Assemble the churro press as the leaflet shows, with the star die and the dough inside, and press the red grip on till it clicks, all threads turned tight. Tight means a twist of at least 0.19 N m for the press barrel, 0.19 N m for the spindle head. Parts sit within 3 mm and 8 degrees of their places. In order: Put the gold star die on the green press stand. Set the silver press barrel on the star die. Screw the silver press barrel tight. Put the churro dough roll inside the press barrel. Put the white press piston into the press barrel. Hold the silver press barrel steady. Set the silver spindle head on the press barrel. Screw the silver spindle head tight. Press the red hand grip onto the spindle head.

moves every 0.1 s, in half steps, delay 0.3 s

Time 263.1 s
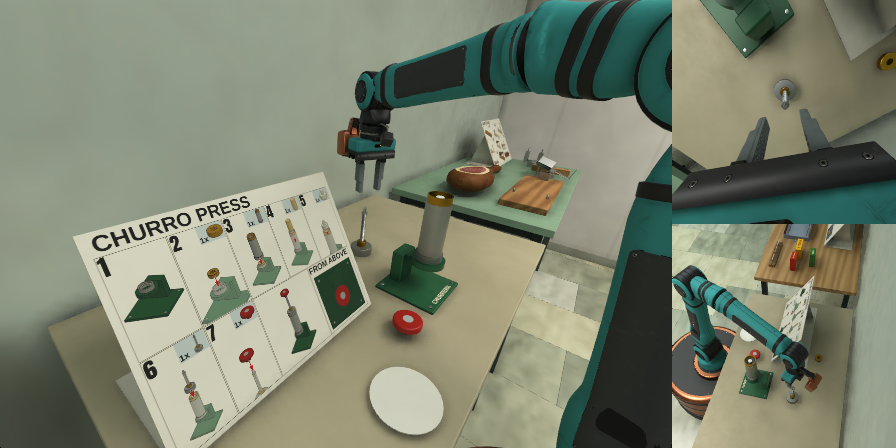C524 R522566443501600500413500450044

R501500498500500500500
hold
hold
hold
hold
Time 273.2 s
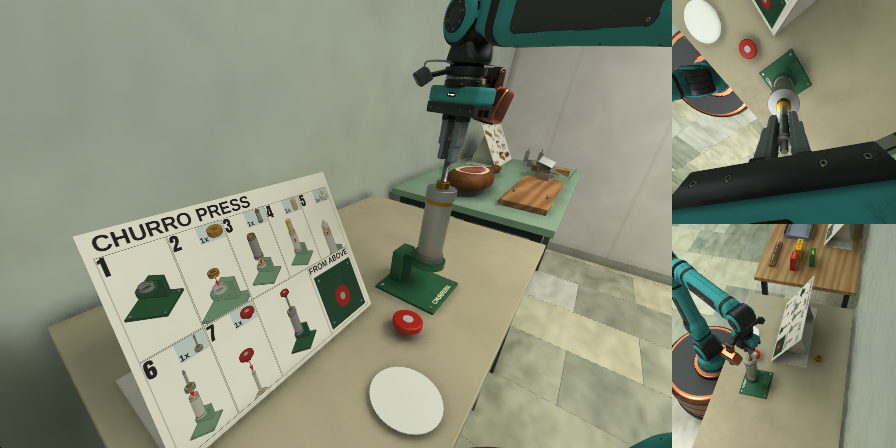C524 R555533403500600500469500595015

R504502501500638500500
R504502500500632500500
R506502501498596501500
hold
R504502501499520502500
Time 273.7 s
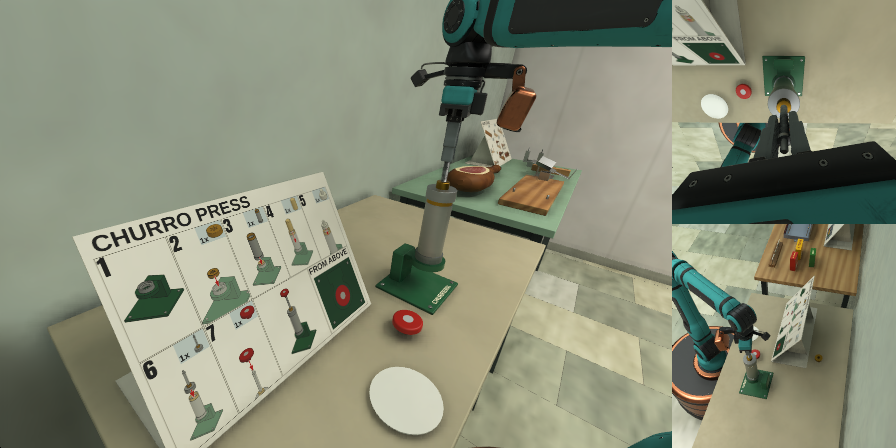C524 R555533403500600500560500580015

hold
hold
hold
R504502501500500500513
hold
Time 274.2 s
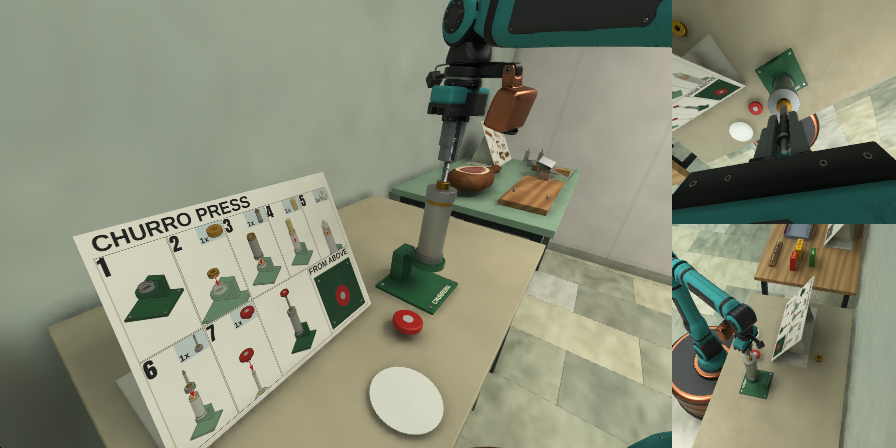C524 R555533403500600500582500557015

hold
hold
R499498497500476500500
R499498497500432500500
R500498497500390500500
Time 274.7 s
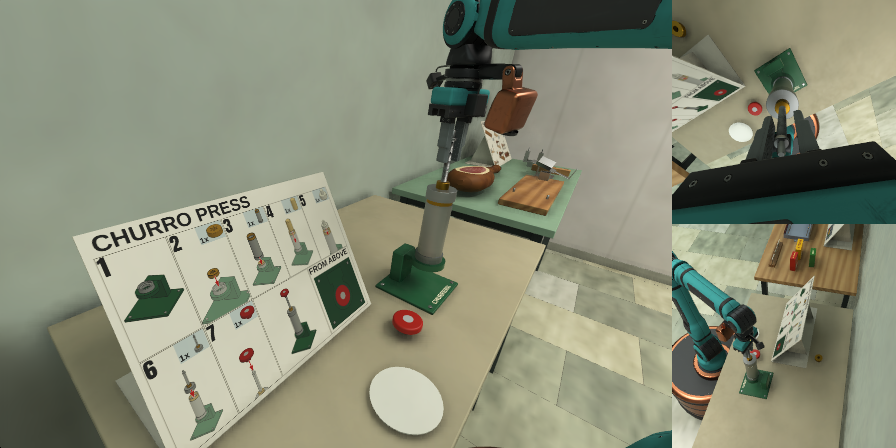C524 R556533403500600500583500556028

R501498498500366500500
R502498499500358500500
R501498497500356500500
R501498498500356500500
R502496498500356502500
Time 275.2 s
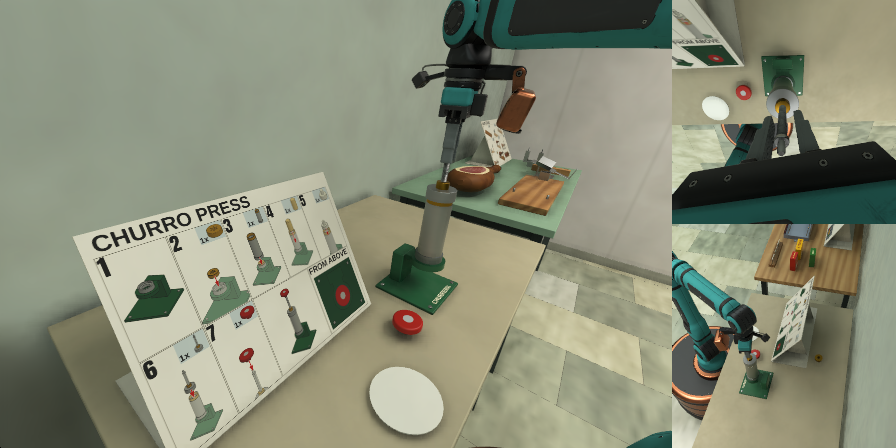C524 R555533403500600500528500596028

R502496498500356502500
R501496498500356500500
R501498498502356501500
R500498497501356501500
R500498497501356502500
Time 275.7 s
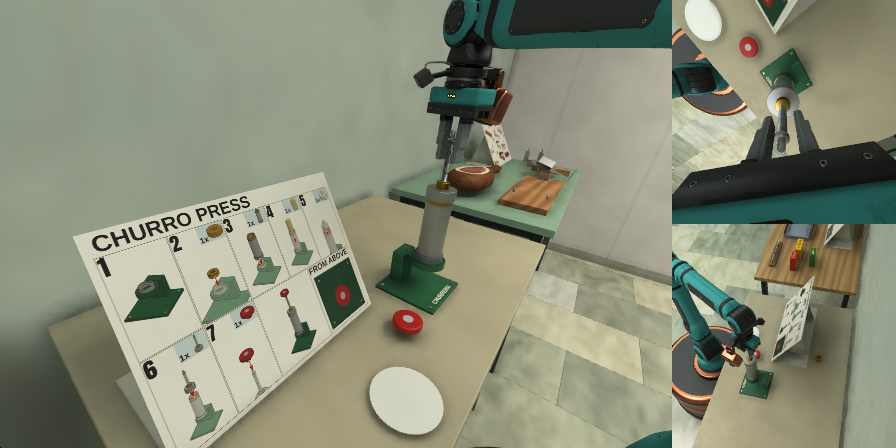C524 R556533403500600499441501580028

R501498497500356500500
R502498498500356500500
R502498498500356500500
R502498498500356500500
R501498498500356500500
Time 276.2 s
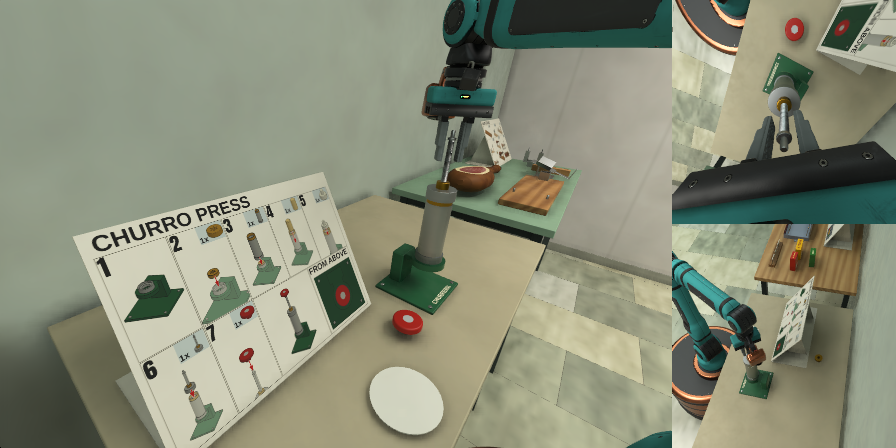C524 R555533403500600500402500481028

R501498498500356500500
R501496499499356501500
R502496499498356501500
R501496497500356500500
R500498498500356500500
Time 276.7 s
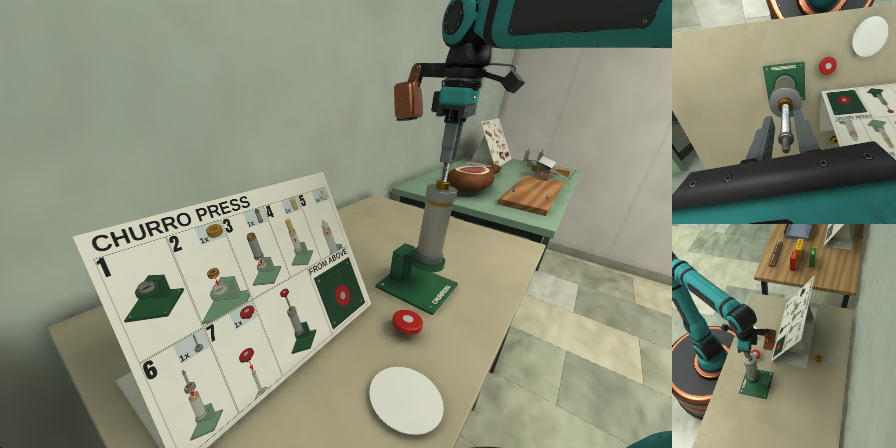C524 R555533403501600500455500410028

R500498498500356500500
R501498498500356500500
R501498498500356500500
R501498498500356500500
R502498499500356500500
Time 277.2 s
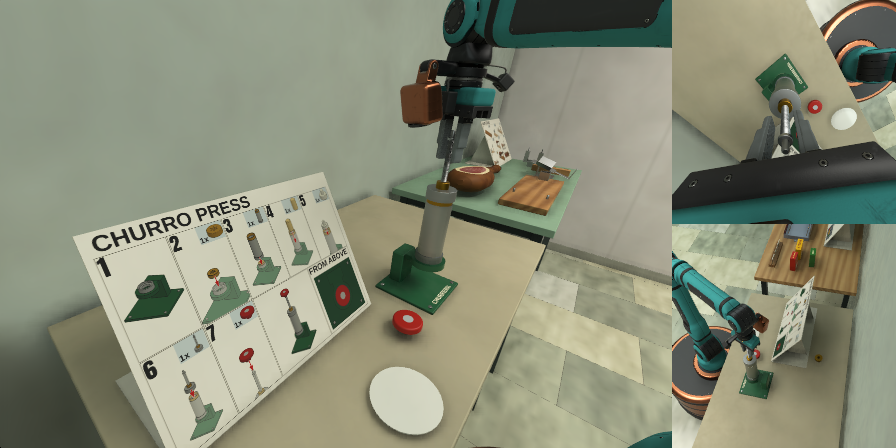C524 R555533403500600501562500421028

R502498499499380498500
R501498498500422500500
hold
R500498498500490500500
R500498498500500500472
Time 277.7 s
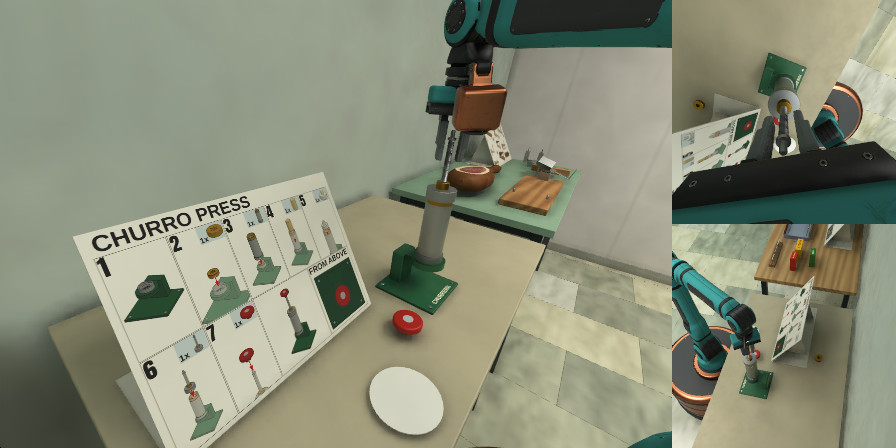C524 R556533403500600501600500495028

hold
hold
R504498498500500500500
R502498498500524500500
R502498498500568500500
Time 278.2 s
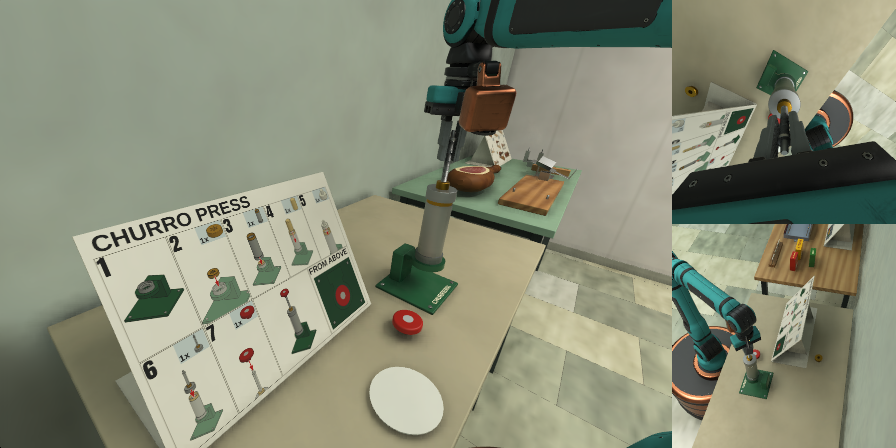C524 R555533403500600500600500504015

R502498498500610500500
R502498498500634500500
R501498498500642500500
R502498499500644500500
R502498499500644500500
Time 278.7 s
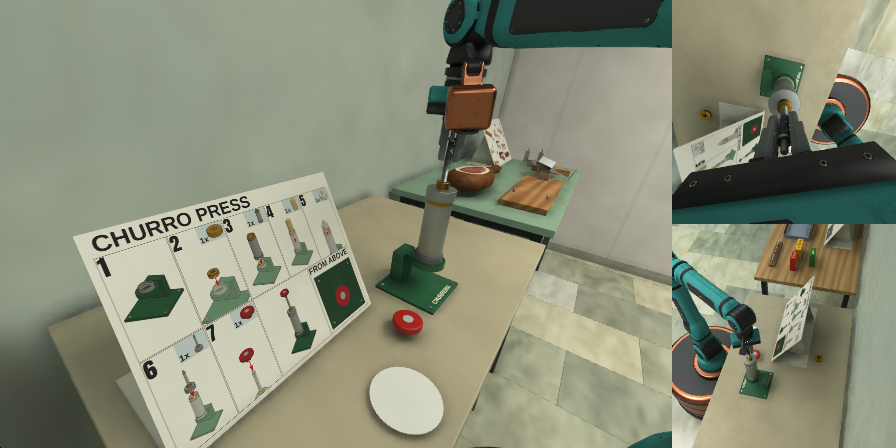C524 R555533403500600500594500466015

R500498500500644500500
R500498500500644500500
R500498500500644500500
R500498502500644500500
R498498502500644500500
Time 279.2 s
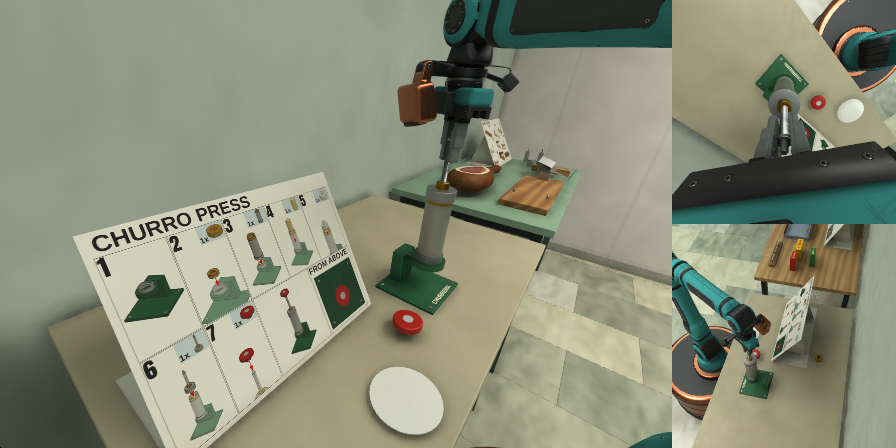C524 R556533403500600500511500401015

R499498502500644500500
R499498503500646500500
R501498504500646500500
R501498506500644500500
R502498505500644500500
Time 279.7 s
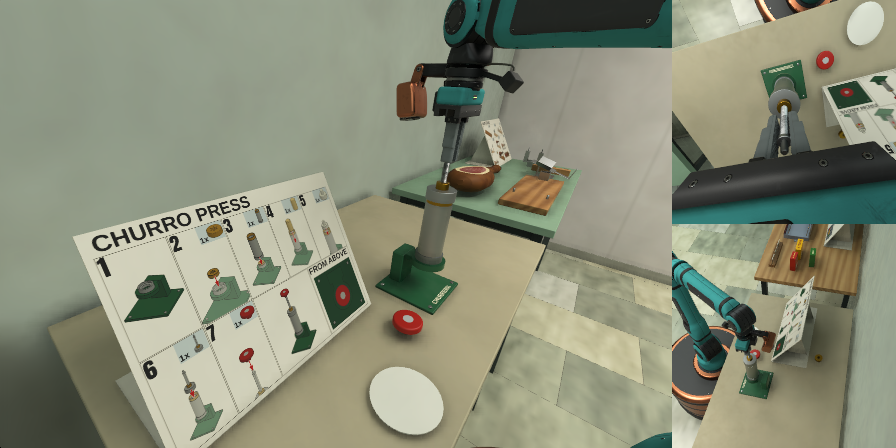C524 R555533402500600500421500439015

R501498504500644500500
R502498504500646500500
R503498506500644500500
R504498505500644500500
R505498504500644500500
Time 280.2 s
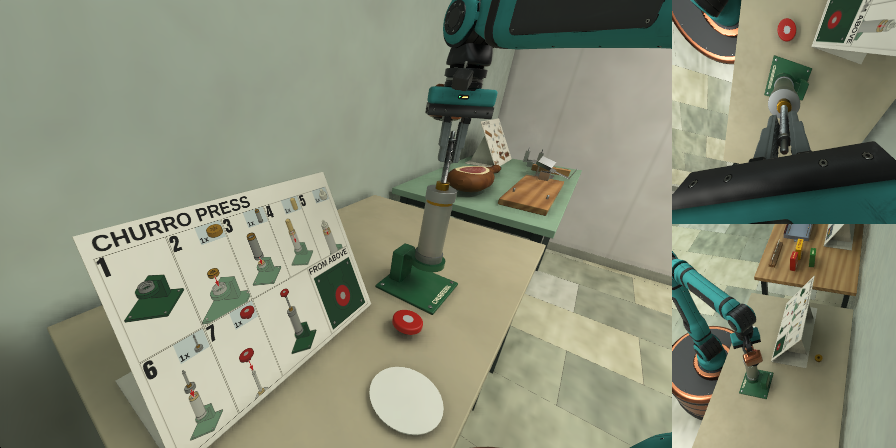C524 R555533402500600500403500526015

R504498504500644500500
R505498503498644499500
R506498502498644499500
R506498503500646500500
R506498502500646500500
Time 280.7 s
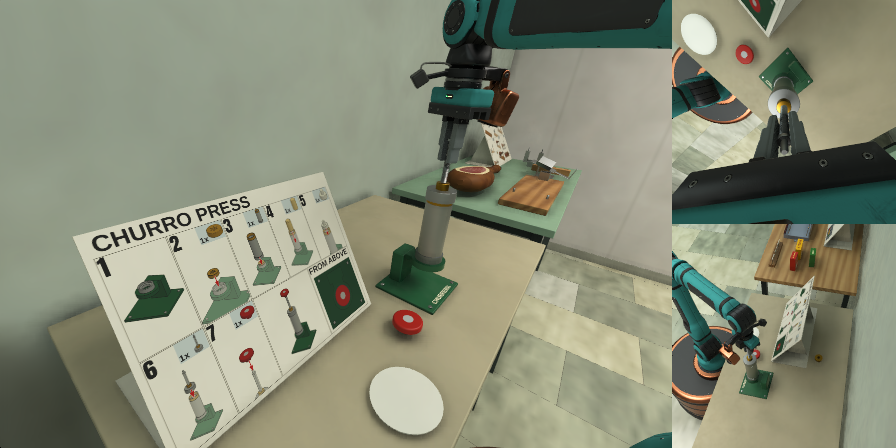C524 R555533403500600500482500598015

R504498501500644500500
R504498500500620500500
R506498501498576501500
hold
R504498501
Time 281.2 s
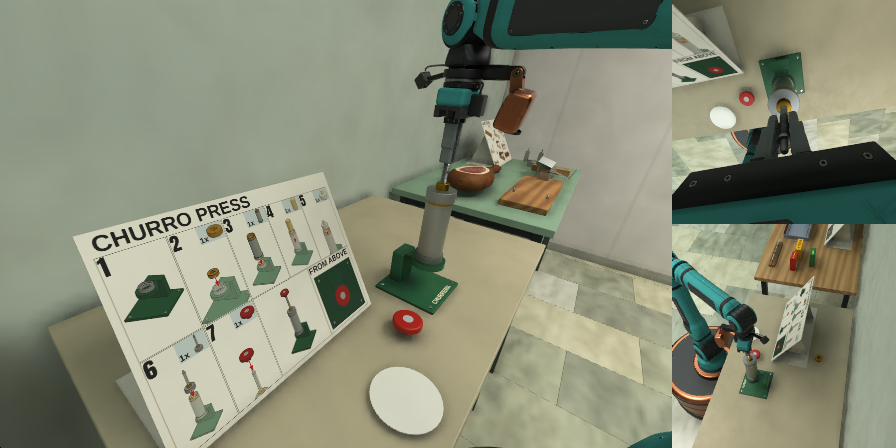C524 R555533403500600500567500574015

hold
hold
R504498501502500501513
hold
hold
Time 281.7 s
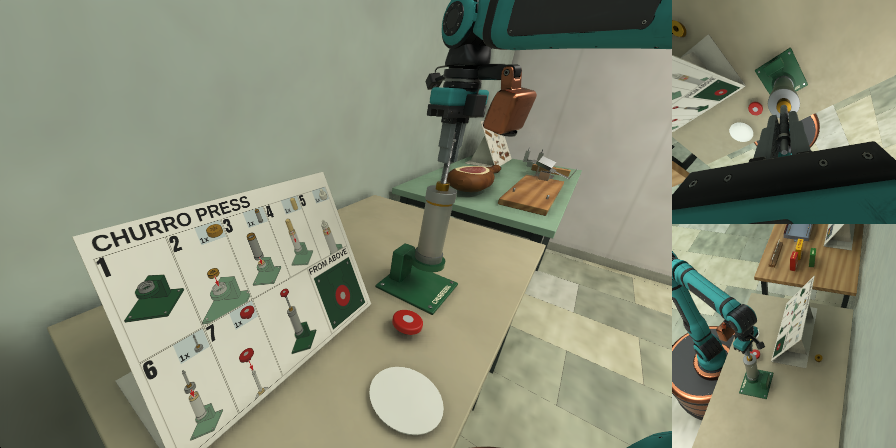C524 R555533403500600500583500556015

hold
R499498497499492502500
R499498497500454500500
R499498497500410500500
R501498498500376500500
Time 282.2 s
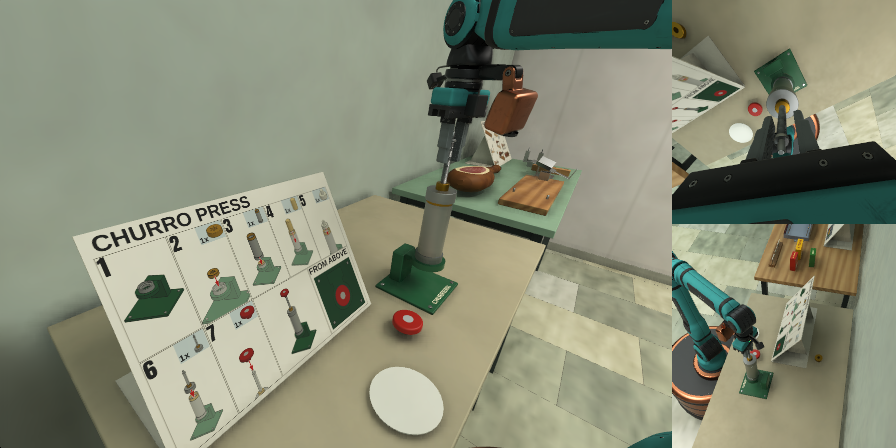C524 R556533403500600500582500557028

R501498499500360500500
R502498499500356500500
R501498497500356500500
R502498498500356500500
R500498498500356500500
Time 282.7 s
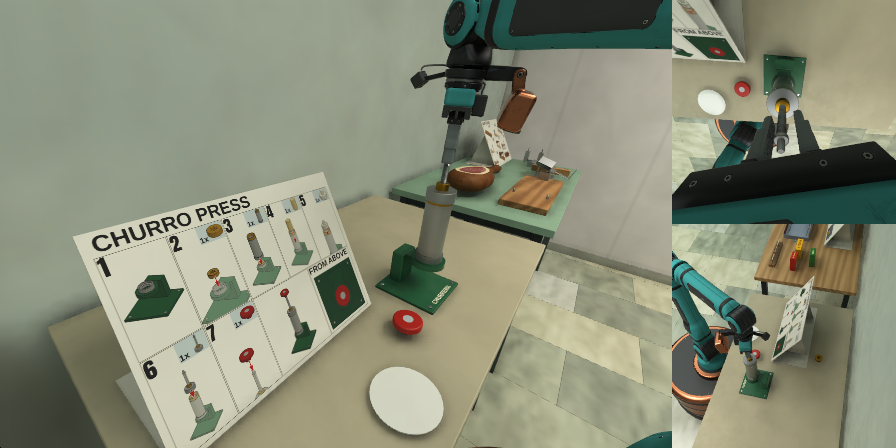C524 R555533403500600500518500598028

R500498498502356500500
R501498498502356501500
R502498497502356501500
R502498496500356500500
R501498497500356500500
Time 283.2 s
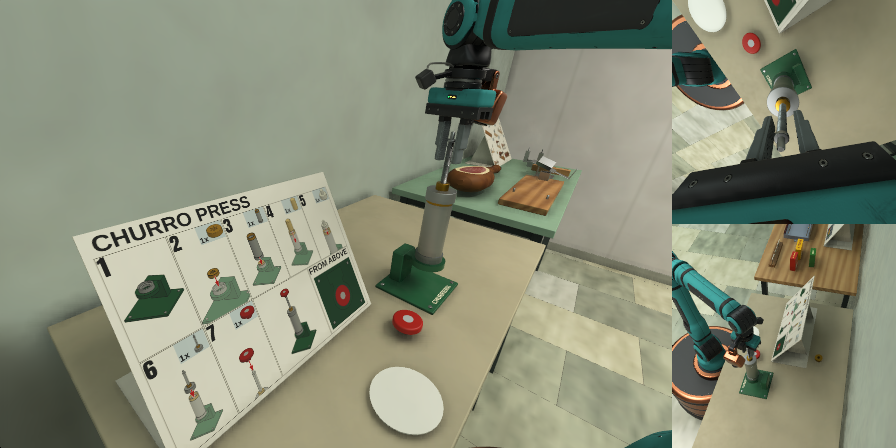C524 R555533403500600500426500567028

R501498497500356500500
R502498500500356500500
R502498498500356502500
R501498498499356502500
R501498498499356502500
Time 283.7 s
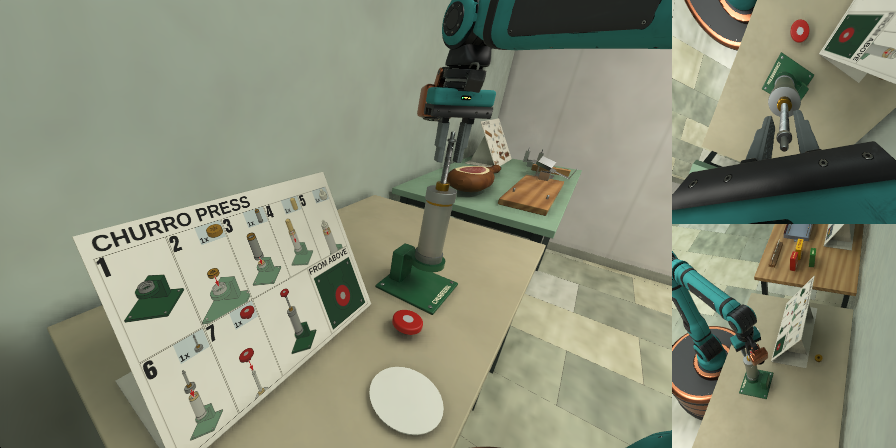C524 R555534403501600500402500481028

R501498498500356500500
R502498499500356500500
R501498497500356500500
R499498498500354500500
R500498498500354500500
